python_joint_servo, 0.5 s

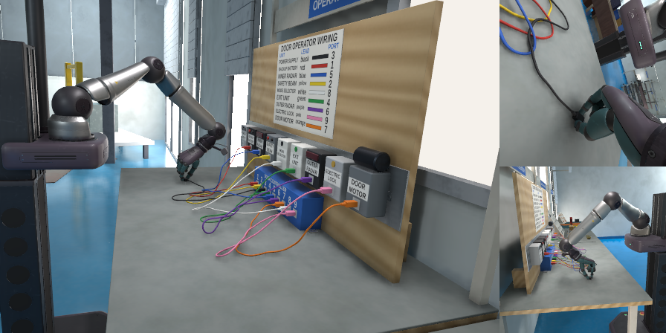R joints -40 68 -28 71 -145 -91 -34, 446 224 16, -19 32 -93, -86 -50 0, 3, tips 15 33 124, 16 59 125, 7 44 69, -9 40 62, -21 39 56. Torso joints 718. Base. Camera 228 -1247 392, 32 93 -21, 95 -31 6
arm.servo_j([-0.695, 1.190, -0.492, 1.241, -2.527, -1.592, -0.590])
arm.gripper.move(0.003)
arm.move_thumb(0.015, 0.033, 0.124)
arm.move_index(0.016, 0.059, 0.125)
arm.move_middle(0.007, 0.044, 0.069)
arm.move_ring(-0.009, 0.040, 0.062)
arm.move_little(-0.021, 0.039, 0.056)
torso.move(0.718)
base.move(0.000, 0.000, 0.000)

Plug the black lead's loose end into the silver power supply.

arm.servo_j([-0.687, 1.145, -0.502, 1.271, -2.497, -1.610, -0.542])
arm.gripper.move(0.000)
arm.move_thumb(0.017, 0.050, 0.118)
arm.move_index(0.018, 0.043, 0.119)
arm.move_middle(0.007, 0.044, 0.063)
arm.move_ring(-0.010, 0.041, 0.057)
arm.move_little(-0.021, 0.041, 0.051)
